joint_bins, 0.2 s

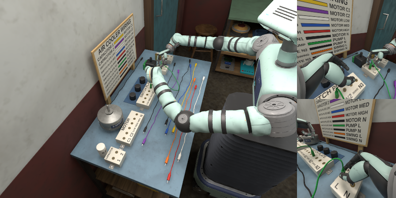R joints 56 51 -31 55 132 -70 8, 645 -272 828, -19 69 -70, 96 27 0, 3, tips 14 30 104, 13 54 105, 6 37 53. L joints 75 23 -46 68 86 -52 58, 636 -95 901, -21 -69 -70, -96 29 0, 12, tips 13 -22 104, 13 -57 105, 5 -37 63. Torso joints 179. Base. Camera 362 707 1581, 25 -63 -74, -94 -35 -2

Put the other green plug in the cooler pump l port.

130 130 128 131 127 128 133 11 128 128 128 128 127 128 128 128 128 128 128 128 128 128 128 128 39 128 128 128 128 128 128 128 128 128 128 128 128 128
